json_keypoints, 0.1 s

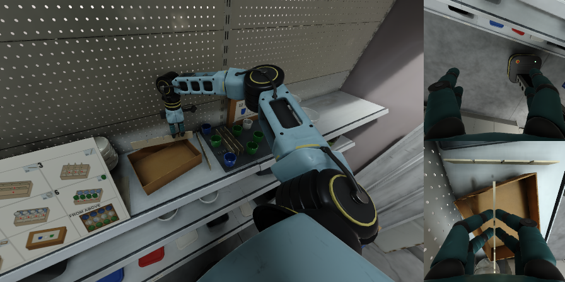R 573 -262 134, 1 4 -100, -93 36 0, 0, tips 18 -7 130, 19 7 131, -19 7 130, -19 -7 130. L 342 441 124, 0 0 -100, 0 -100 0, 112, tips 19 66 131, 19 -66 131, -19 -66 131, -19 66 131. Base. Head -42 43. Camera 115 -54 544, 54 -49 -69, -67 -74 0
{"right": {"points": [571.3, -266.9, 253.9, 582.1, -265.7, 133.9, 563.4, -258.4, 134.0], "thumb": [18.5, -6.8, 130.3], "index": [18.6, 7.0, 130.7], "middle": [-18.6, 6.8, 130.5], "ring": [-18.6, -7.0, 130.4]}, "left": {"points": [342.2, 440.9, 244.0, 342.0, 375.0, 124.1, 341.9, 506.7, 124.0], "thumb": [18.6, 66.1, 131.0], "index": [18.6, -66.1, 131.0], "middle": [-18.6, -66.1, 131.0], "ring": [-18.6, 66.1, 131.0]}, "base": [0.0, 0.0, 0.000], "head": [-0.733, 0.756]}

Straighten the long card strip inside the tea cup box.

{"right": {"points": [592.5, -253.2, 249.0, 603.6, -245.6, 129.3, 583.7, -243.6, 129.3], "thumb": [18.5, 2.6, 125.6], "index": [18.6, -7.6, 123.1], "middle": [-18.6, -7.7, 123.1], "ring": [-18.6, 7.4, 122.8]}, "left": {"points": [342.3, 441.0, 244.1, 341.9, 374.9, 124.2, 341.8, 506.6, 123.9]}, "base": [-0.1, 0.0, 0.000]}
